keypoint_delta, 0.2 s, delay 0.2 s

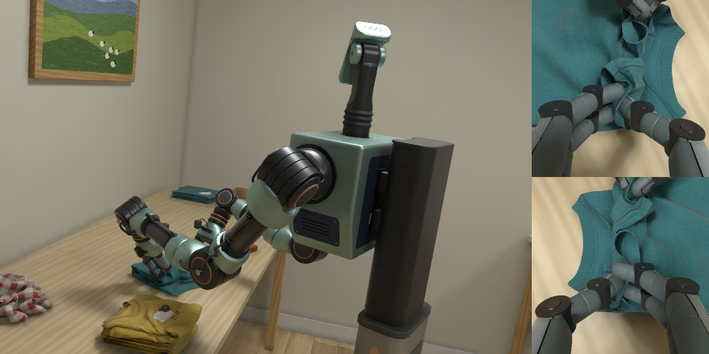R -155 599 1461, -35 82 -45, -78 1 63, 0, tips 0 -4 143, 12 1 143, -12 8 145. L -236 597 1390, 33 85 41, 78 0 -63, 0, tips 0 4 143, 12 -5 145, -12 -9 145. Base. Camera 646, 2 19 98, 99 -12 0

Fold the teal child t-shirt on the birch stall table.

R506502498504499493491499503t500490503i500511503m500505501 L505502495507500497492500508t500510502i500491501m500495501
